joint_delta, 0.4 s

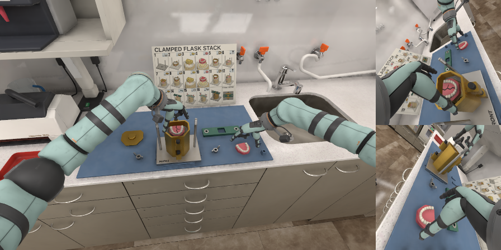R joints 40 68 -46 83 124 -62 -38, 493 -333 54, 1 1 -100, 48 88 2, 61, tips 13 -11 103, 13 89 104, 5 37 63. L joints 67 15 -41 71 84 -82 15, 543 -74 159, 1 -2 -100, -47 88 -3, 61, tips 13 10 103, 13 -89 104, 5 -36 62. Torso joints 337. Camera 98 -19 582, 70 -15 -69, -20 -98 1

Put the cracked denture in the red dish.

R495491501487499502487494t500505501i500491502m500500500 L502498500495500501498494t500493501i500505501m500500500
